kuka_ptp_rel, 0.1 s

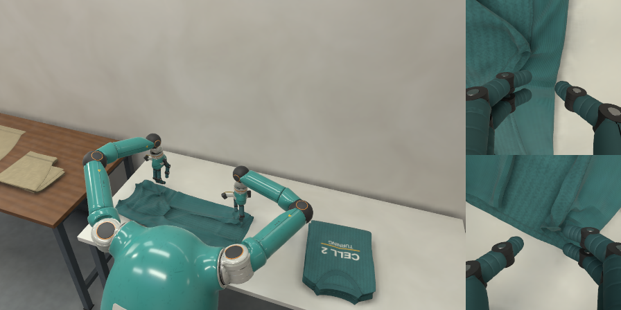R joints 110 59 -69 107 96 -93 45, 484 -118 102, 0 0 -100, 89 46 0, 43, tips 0 -31 146, 12 29 147, -12 30 147. L joints -46 142 68 78 -61 72 19, 570 309 119, 8 -10 -99, 99 -11 9, 25, tips 0 22 146, 12 -21 147, -12 -21 146. Torso joints 388. Base. Camera -655 -458 1319, 76 25 -60, 33 -94 2

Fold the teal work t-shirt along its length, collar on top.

R: PTP_REL {A1 -0.27, A2 -0.07, A3 0.26, A4 -1.20, A5 0.00, A6 -0.14, A7 -4.73}
R: GRIP(43.6)
L: GRIP(25.1)
